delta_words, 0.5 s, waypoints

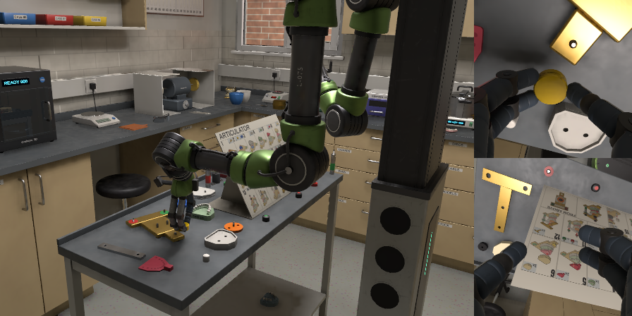R 251 256 1591, 0 100 0, -16 0 -99, 48, tips 0 -34 146, 12 32 147, -12 32 147. L -138 522 1084, -1 100 -2, 33 2 95, 24, tips 0 21 146, 12 -21 147, -12 -21 147. Base. Camera 590, 1 29 96, 100 -2 0

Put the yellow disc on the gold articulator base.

R right 1 open 1t500501500i500500500m500500500 L left 19 up 2 away 27 tipaway 0 close 15t500493498i500506499m500505499 B500500500
